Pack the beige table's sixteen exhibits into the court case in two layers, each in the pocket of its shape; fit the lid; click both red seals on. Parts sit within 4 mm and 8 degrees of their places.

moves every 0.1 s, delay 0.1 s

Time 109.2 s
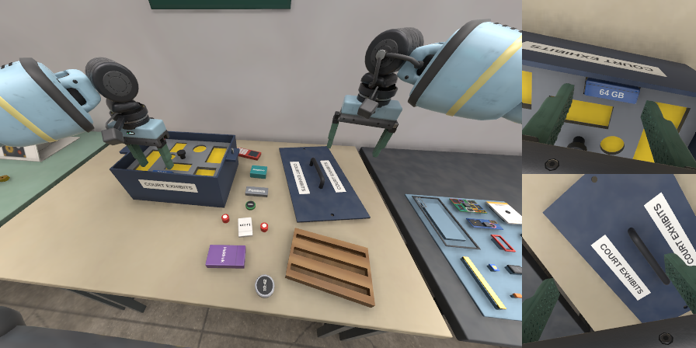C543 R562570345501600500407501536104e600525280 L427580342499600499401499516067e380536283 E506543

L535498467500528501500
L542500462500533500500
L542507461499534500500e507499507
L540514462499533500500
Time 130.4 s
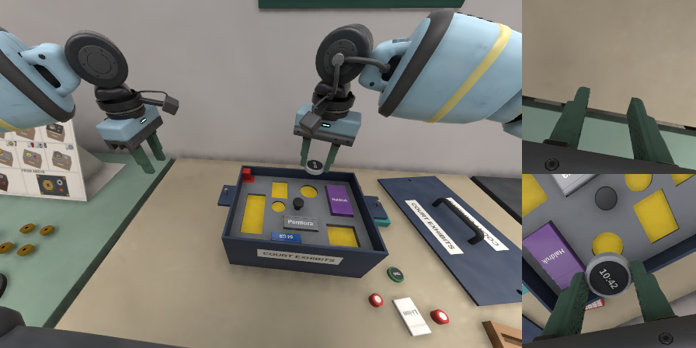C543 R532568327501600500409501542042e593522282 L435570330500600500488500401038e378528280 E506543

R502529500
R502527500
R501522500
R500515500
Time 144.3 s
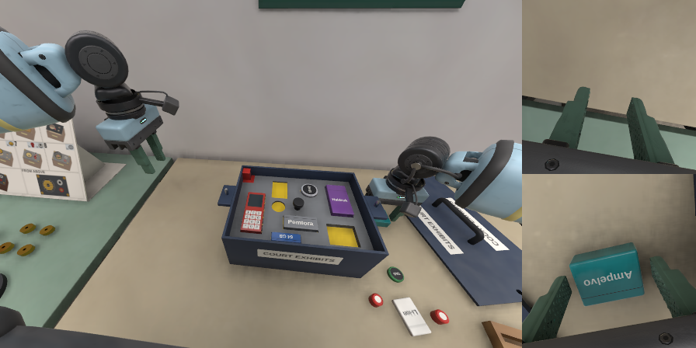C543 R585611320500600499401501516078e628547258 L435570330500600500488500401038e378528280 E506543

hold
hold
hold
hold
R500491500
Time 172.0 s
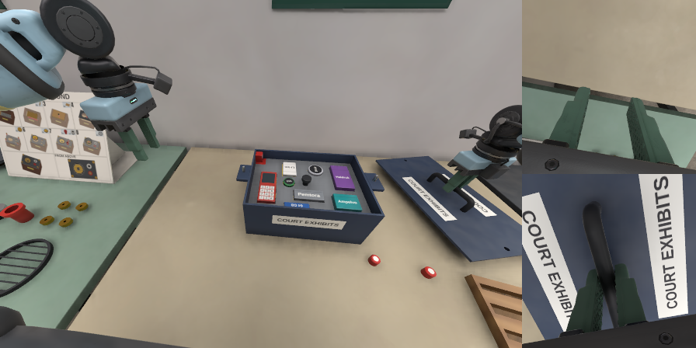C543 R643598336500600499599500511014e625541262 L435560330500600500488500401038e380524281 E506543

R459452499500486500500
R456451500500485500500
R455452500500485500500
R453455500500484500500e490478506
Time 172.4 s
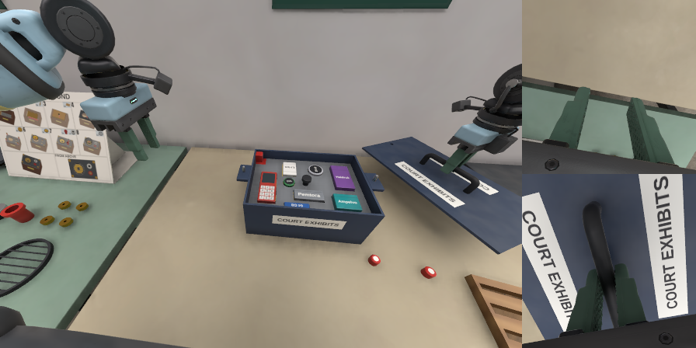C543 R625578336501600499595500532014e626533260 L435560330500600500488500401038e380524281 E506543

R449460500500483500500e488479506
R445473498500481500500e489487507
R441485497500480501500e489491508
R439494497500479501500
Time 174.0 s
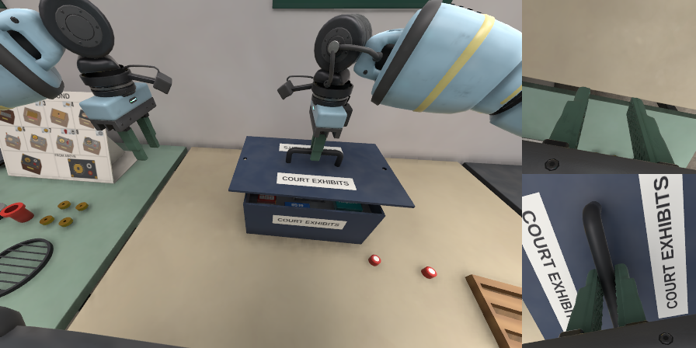C543 R533566333500600500513500599014e590521284 L435560330500600500488500401038e380524281 E506543

hold
R500498499
hold
hold
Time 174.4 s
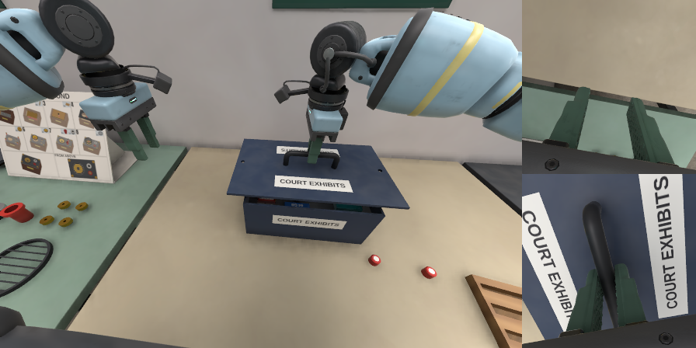C543 R532567333500600500512500599014e589522284 L435560330500600500488500401038e380524281 E506543

hold
R501502500
R501505500
R500506500
R500504500
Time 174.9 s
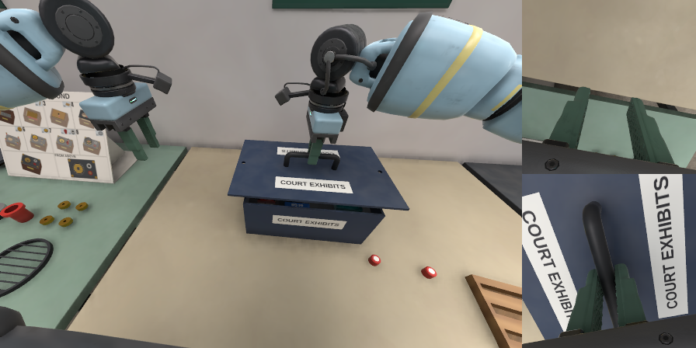C543 R532568333500600500512500599014e590523284 L435560330500600500488500401038e380524281 E506543

R500504500
R500505500
hold
hold
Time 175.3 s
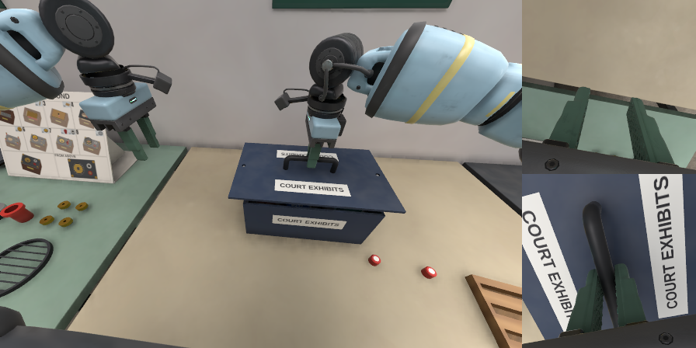C543 R532571333500600500512500599014e590524284 L435560330500600500488500401038e380524281 E506543

hold
hold
R500502499
R500506499
R500506500
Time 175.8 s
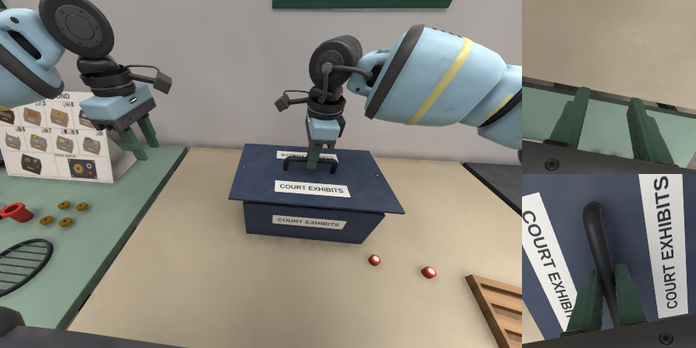C543 R532572333500600500512500599014e590525284 L435560330500600500488500401038e380524281 E506543

R500504500500500500512
R500502500
hold
hold
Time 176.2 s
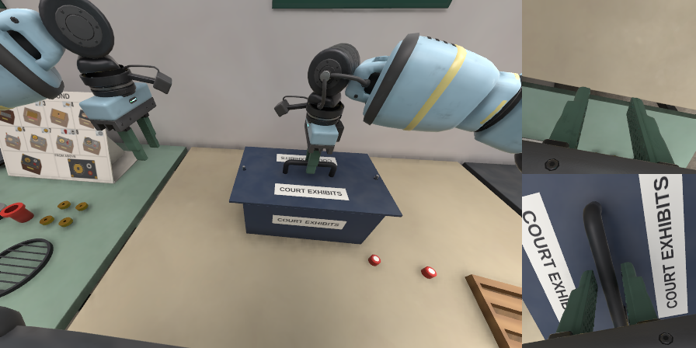C543 R532574333500600500512500599025e590526285 L435560330500600500488500401038e380524281 E506543

hold
hold
R500498499
R500489499e498492499
R501480499500498500515e498486497
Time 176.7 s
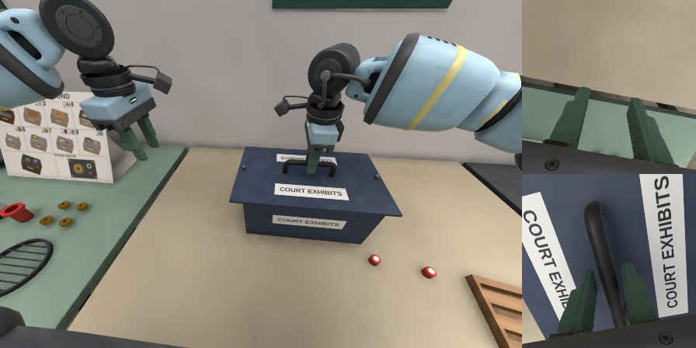C543 R532573333500600500512500599026e590526285 L435560330500600500488500401038e380524281 E506543

R504478496500494499500
R508481490500489499500
R516487483500480498500
R523495476500471497500
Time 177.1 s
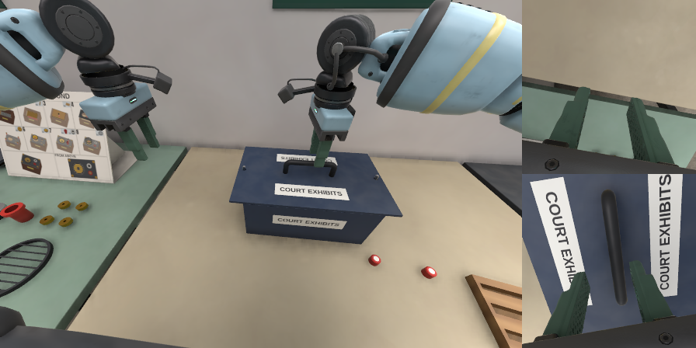C543 R535565330501600500499500600041e592521283 L435560330500600500488500401038e380524281 E506543

R529501470500463497500
R533505465501458496500
R534510463502456496500
R533514463502456497500e541511471
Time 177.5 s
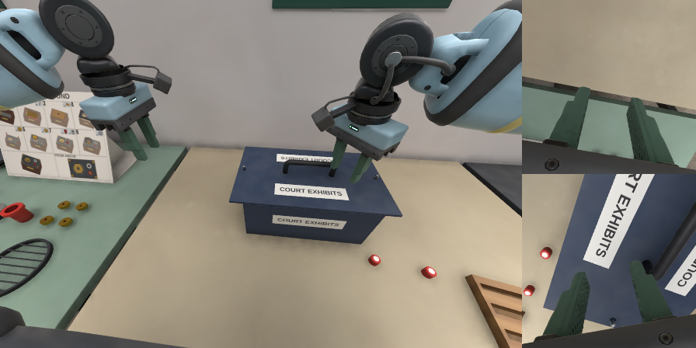C543 R547565316506600504444500583041e606522275 L435560330500600500488500401038e380524281 E506543

R533517464502456497500e541514467
R532517466502458498500e539517464
R527518471501464499500e531517467
R521521477502471499500e526516469
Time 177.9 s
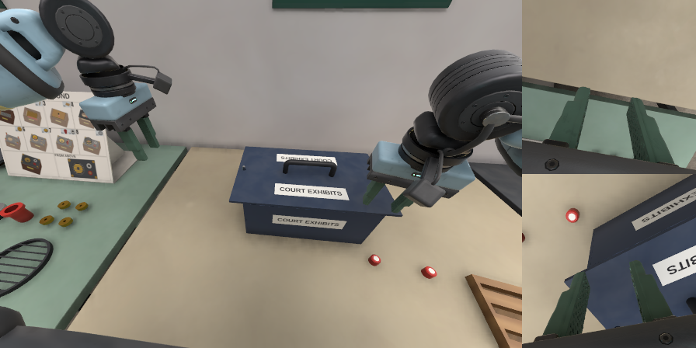C543 R562573301504599512405500532041e624529261 L435560330500600500488500401038e380525281 E506543

R516533483502477499500e521519474
R514544485501481500500e517523476 Le500500500
R511546489500486500500e514523480
R508544492500490500500e510520485
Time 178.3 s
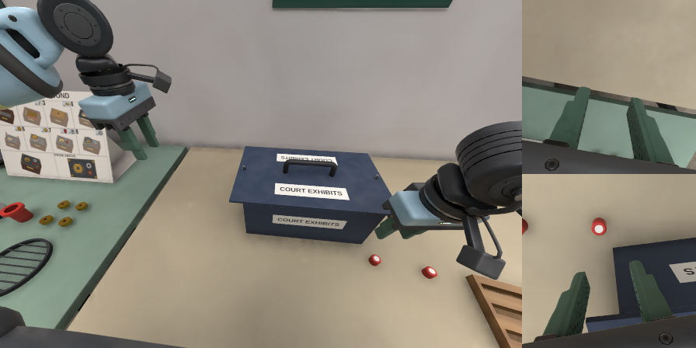C543 R569588293501599515400501499041e634537248 L435560330500600500488500401038e380524281 E506543

R504532495501494500500e506513490
R501518498
R500509500500499500500
R500503500
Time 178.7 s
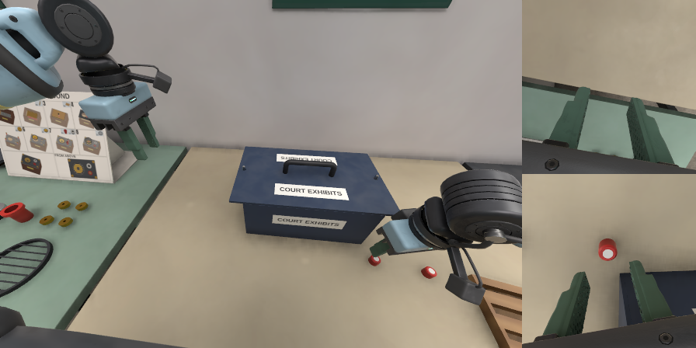C543 R570601291500599516400501491041e637544244 L435560330500600500488500401038e380524281 E506543

hold
hold
R500514500
R500528501
R500528500
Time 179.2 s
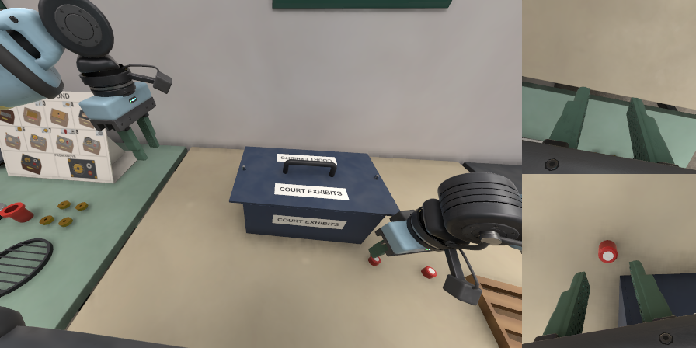C543 R570603291500599516400501491041e637545244 L435560330500600500488500401038e380524281 E506543

R500519500
R500510500
hold
hold
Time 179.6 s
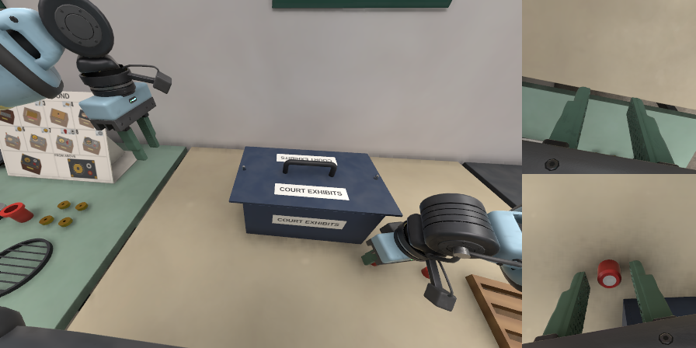C543 R570612291500599516400501490041e636549244 L435560330500600500488500401038e380524281 E506543

R500499500500501501468
hold
R500500499500500500500
hold
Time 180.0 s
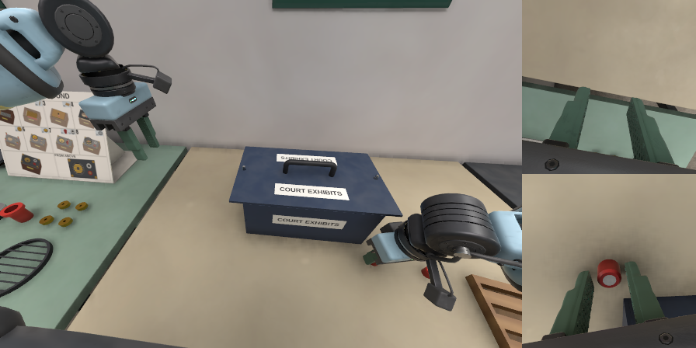C543 R570612291499599516400500491025e636549244 L435560330500600500488500401038e380524281 E506543

hold
hold
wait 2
R500492500 L492497501
R500481500 L483493502
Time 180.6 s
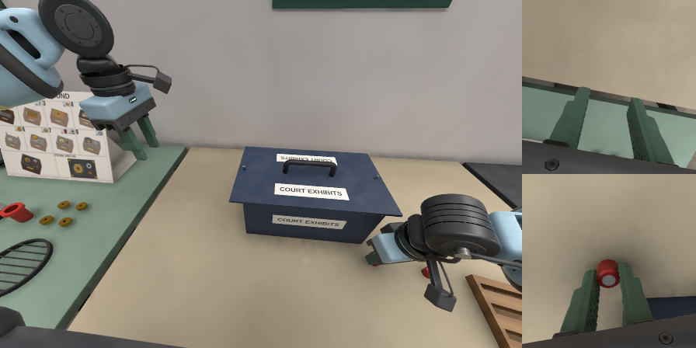C543 R570612291499599515400501491021e636549244 L435560330500600500488500401038e380524281 E506543

R499469501 L476490503
R498459502e499481502 L475490503
R492451505e496476509 L480492502
R486446508 L488495501
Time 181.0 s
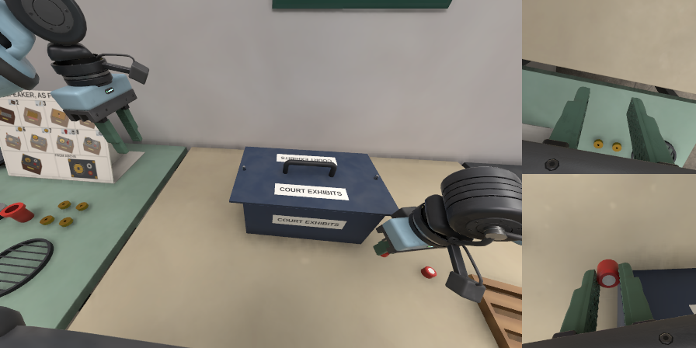C543 R570597292499599516400500491021e637544244 L425556331500600500488500401038e377525277 E506543

R482448510 L494499500
R480453511
R477467513
R472480517
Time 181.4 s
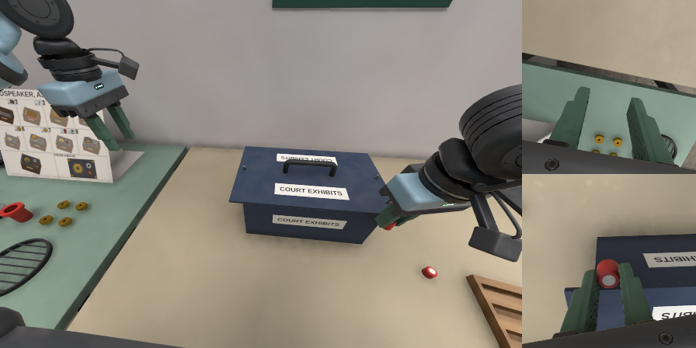C543 R561574296499599516400500491021e631533253 L423555331500600500488500401038e376524276 E506543

R463491524e468486535
R453496529500500500500e459487540 L500500501
R447497531e453492541
R447498530e452495536
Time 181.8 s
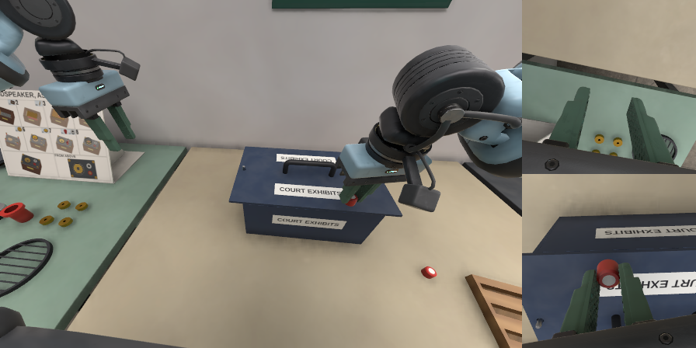C543 R543571307499599515400501491021e617527268 L423555331500600500488500401038e376524276 E506543

R447498531e449493531
R446499531
R445497531
R446498531
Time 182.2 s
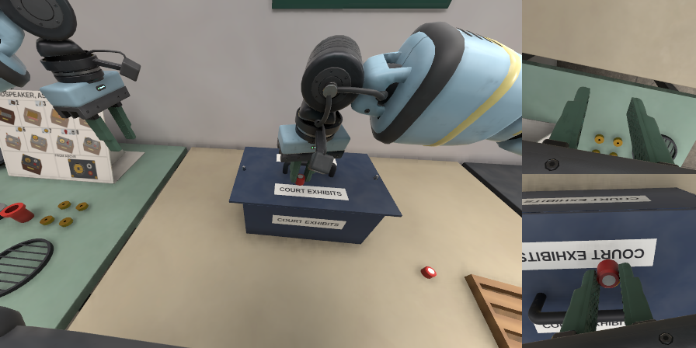C543 R520570321499599515400500491021e593525283 L423555331500600500488500401038e376524276 E506543

R448499530
R452499528
R460500524
R470502518
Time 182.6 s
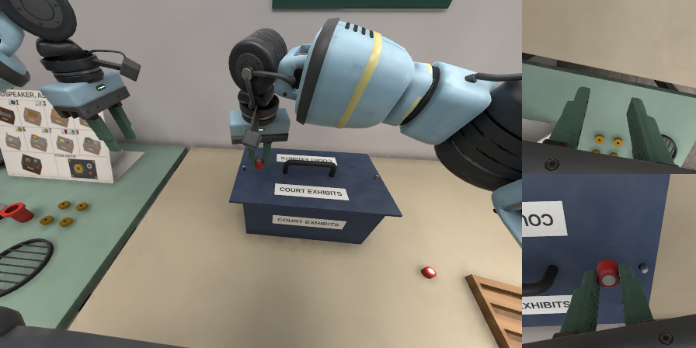C543 R497569333499599514400500491021e568525290 L423555331500600500488500401038e376524276 E506543

R481504513
R488505509
R494504505
hold
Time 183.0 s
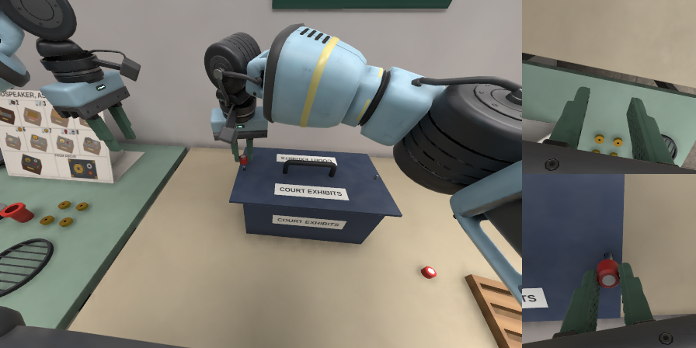C543 R489571338499599515400500491021e555526290 L423555331500600500488500401038e376524276 E506543

hold
hold
R501505500
R501510500
R501510500
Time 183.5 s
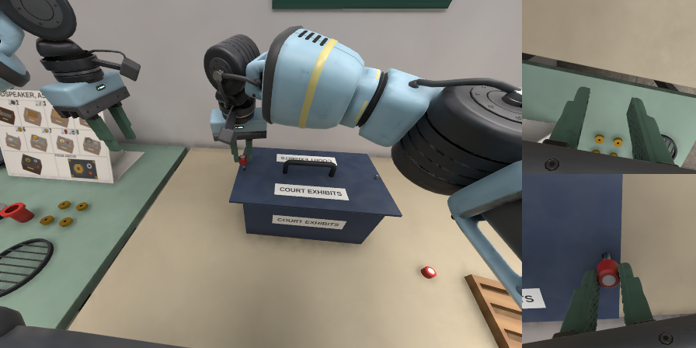C543 R489572339499599515400500491021e555527290 L423555331500600500488500401038e376524276 E506543

R501507500
R500505500
R500504500
R500503500
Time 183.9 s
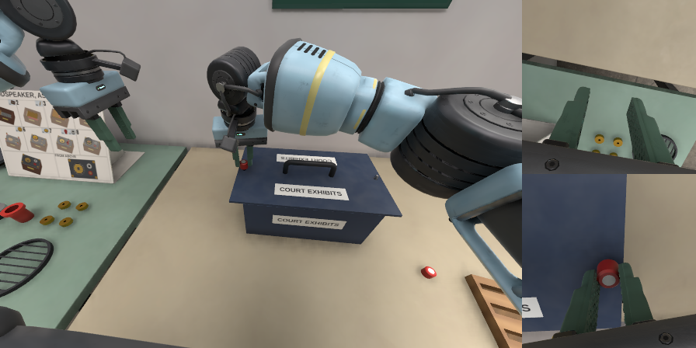C543 R490575339499599515400500491021e555529291 L423555331500600500488500401038e376524276 E506543

hold
hold
hold
R500503500
R500507500
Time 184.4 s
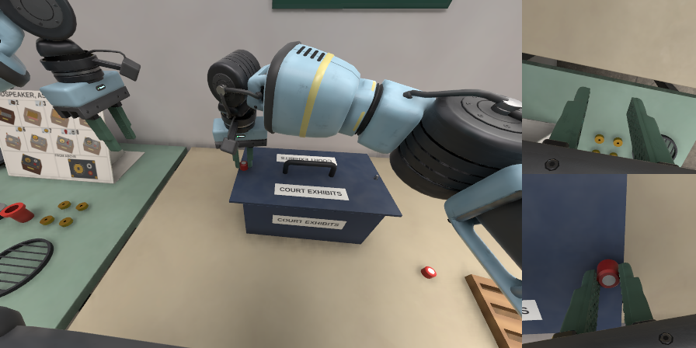C543 R490576339499599515400500491021e555529291 L423555331500600500488500401038e376524276 E506543

R500509500
R500509500
R500512500
R500515500
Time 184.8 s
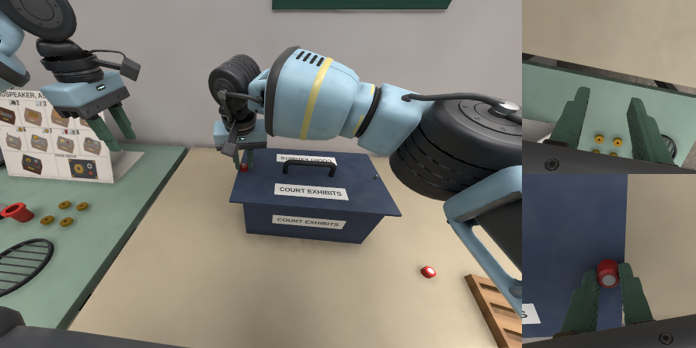C543 R489578339498599516400500491021e556530291 L423555331500600500488500401038e376525277 E506543

hold
hold
R501510500
R501506500
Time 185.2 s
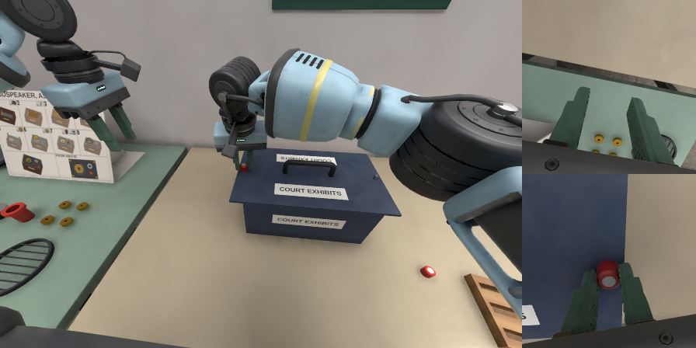C543 R489578339498599516400500491021e556530291 L423555331500600500488500401038e376525277 E506543

R500504500
R500502500
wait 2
R500500500
R500499500
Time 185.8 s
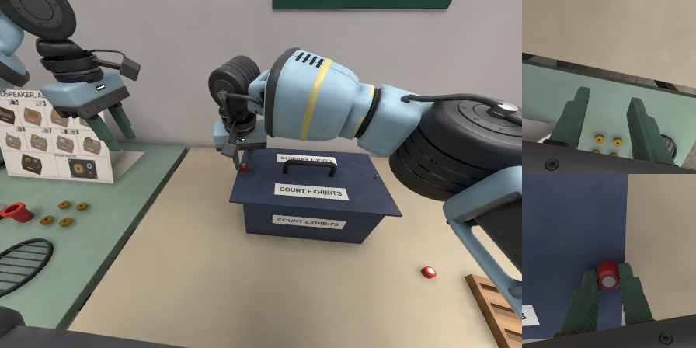C543 R489578339499599515400500491021e556530291 L423555331500600500488500401038e376524276 E506543

R500498500500500500500
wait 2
R500499500500500500513
R500500500
hold
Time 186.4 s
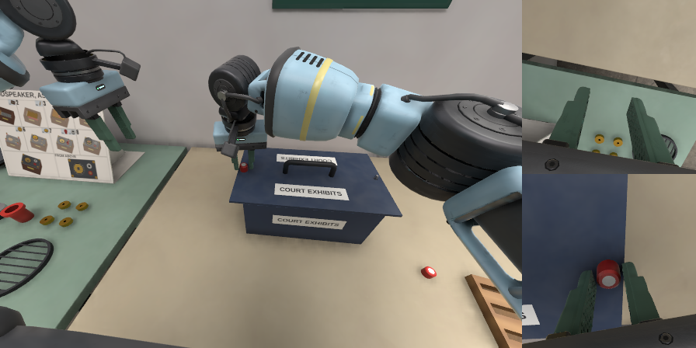C543 R489578339499599515400500491033e556530291 L423555331500600500488500401038e376524276 E506543

R500500500
R502491499
R504481497500501500506
R512478494500503500500
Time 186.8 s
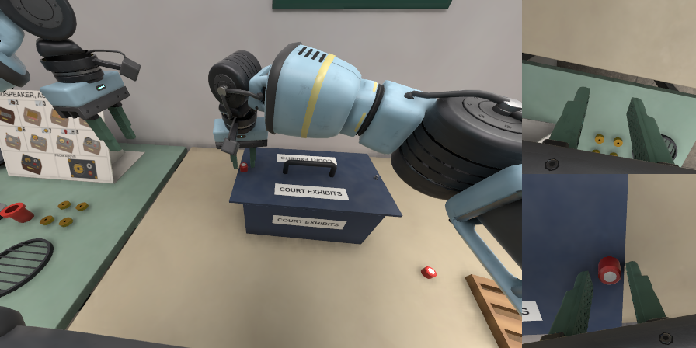C543 R490575338499599515400500491039e556529291 L423555331500600500488500401038e376524276 E506543

R521480490499504500500
R534483483498507500500e535486496
R545486477498509500500
R552492473497510499500
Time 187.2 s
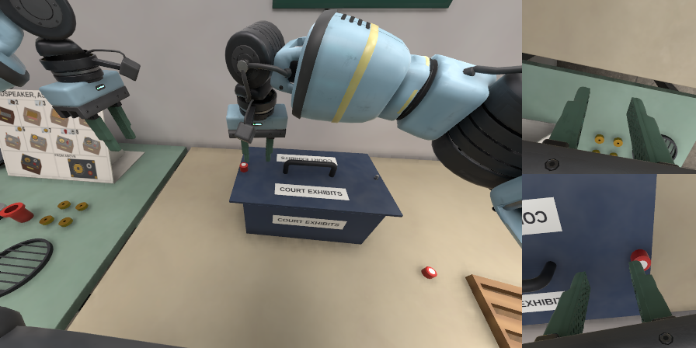C543 R501566332500599514400500500040e566523289 L423555331500600500488500401038e376524276 E506543

R553498471497511500500
R554505472497512500500
R555508473497511500500
R555509473497511500500
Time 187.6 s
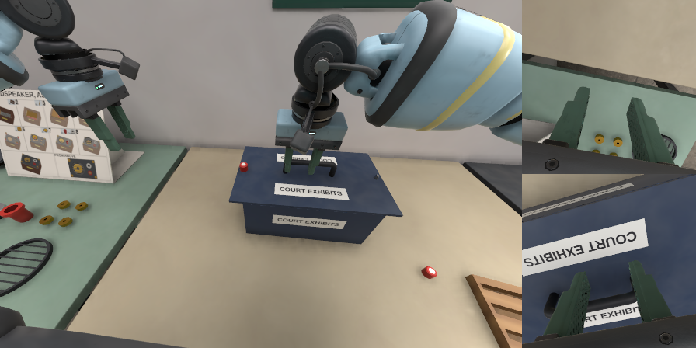C543 R525566320502599511401500516040e590522284 L423555331500600500488500401038e376524276 E506543

R555509473497512500500e550505472
R556509473497512500500
R556509473497511500500
R555509474497511501500
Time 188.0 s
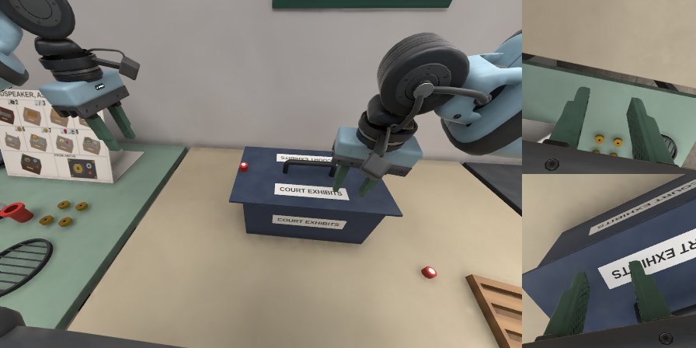C543 R549569308503600507406500533040e612525272 L423555331500600500488500401038e376524276 E506543

R554509474497511501500
R553509475497511500500e537511454
R550510476497511500500e531510454
R542516480498509501500e524514459
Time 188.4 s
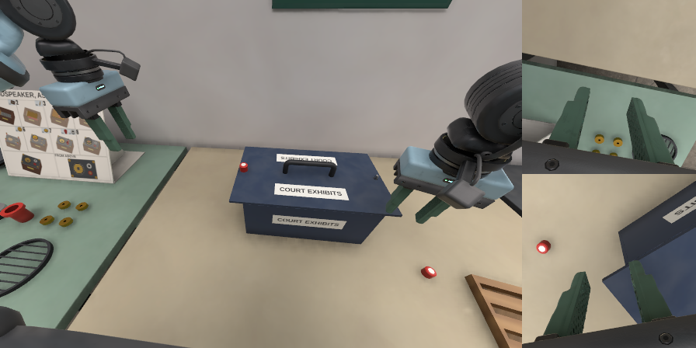C543 R573574296502600503413500549040e631532253 L423555331500600500488500401038e376525276 E506543

R535524483499507501500e519516463
R532534485499506500500
R532543485498507500500
R529543486499506501500
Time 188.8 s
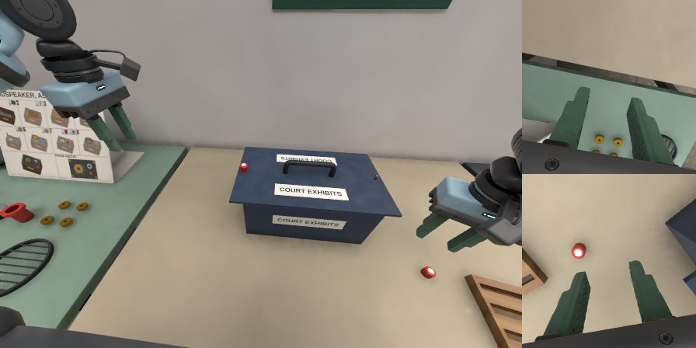C543 R589587288502600501419501558040e640539235 L423555331500600500488500401038e376525276 E506543

R524536489500505501500
R516524492500503500500
R510515495499502500500
R505507498
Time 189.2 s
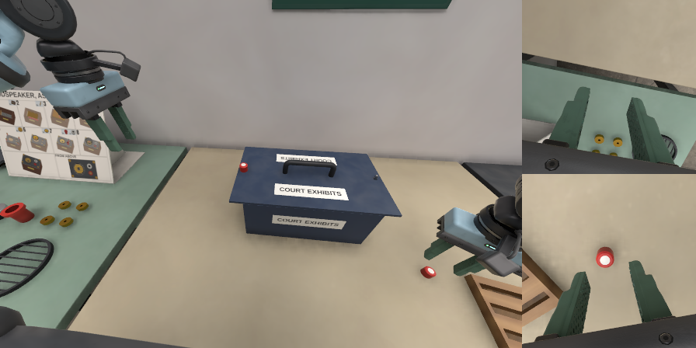C543 R598600284501600500423501563040e643544223 L423555331500600500488500401038e376525276 E506543

hold
hold
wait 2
R500515501
R500528501
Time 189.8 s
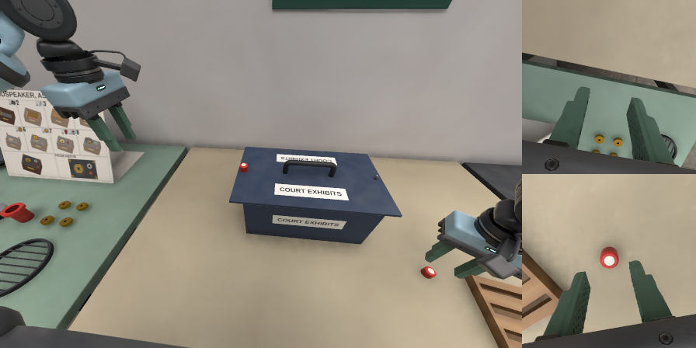C543 R599601283501600499423501564040e643545222 L423555331500600500488500401038e376525276 E506543

R500527500
R500519500
R500510500
hold
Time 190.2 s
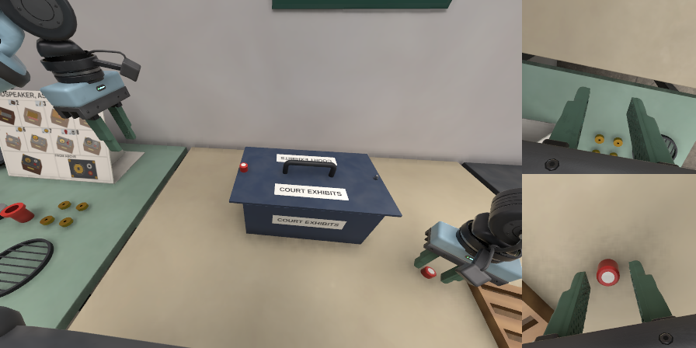C543 R599612284501600499423501564040e643547223 L423555331500600500488500401038e376525276 E506543

hold
R500500500500500500469
hold
hold
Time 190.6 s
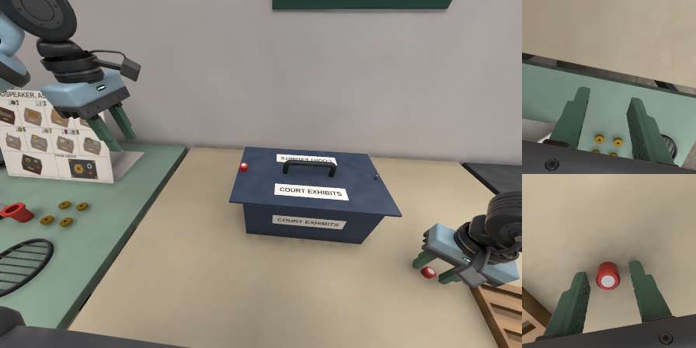C543 R599613284501600499423501564034e643547223 L423555331500600500488500401038e376525276 E506543

hold
hold
hold
R500492501
R498483503
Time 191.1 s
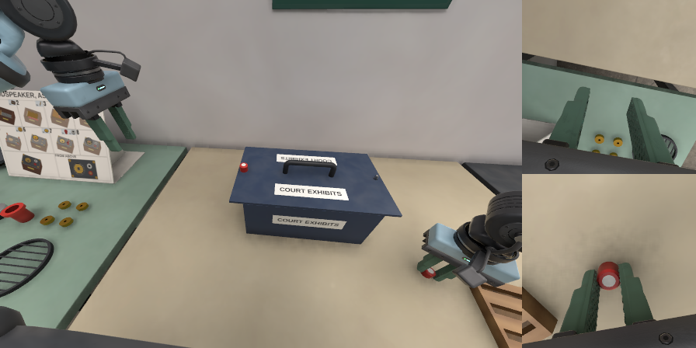C543 R599613284501600499423501564021e643547223 L423555331500600500488500401038e376525276 E506543

R495475509
R491469516e497490518
R486463524e493486529
R483459531
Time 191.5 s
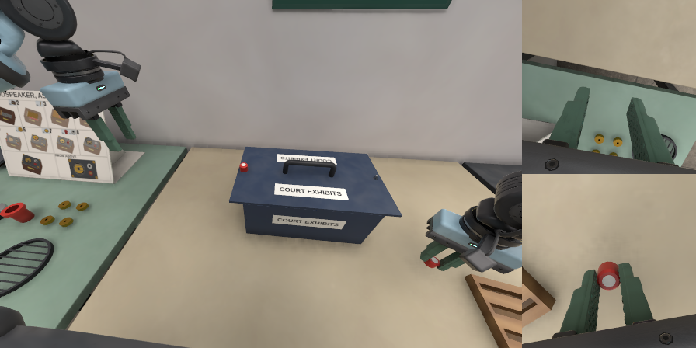C543 R597602288500600499423501564021e642545227 L423555331500600500488500401038e376525276 E506543

R481457535
R480458536
R480458536
R480461536e477479537 Le500500500
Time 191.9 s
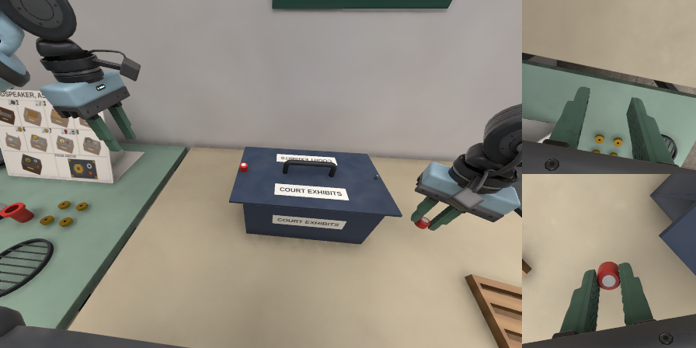C543 R589584302500600499423501564021e636538244 L423555331500600500488500401038e376524276 E506543

R479470537
R479481537501500499500
R482491533
R485497527
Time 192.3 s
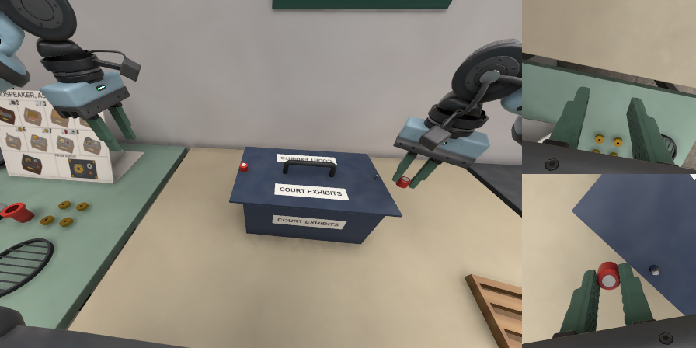C543 R580570319501600499423501564021e625531260 L423555331500600500488500401038e376525276 E506543

R490503519
R494505512
R497504506
R499501502
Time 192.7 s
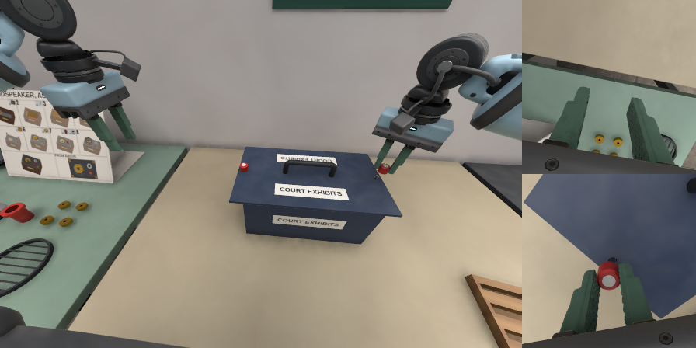C543 R575571328501600499423501564021e619530267 L423555331500600500488500401038e376524276 E506543

hold
hold
R500506500
R501511500
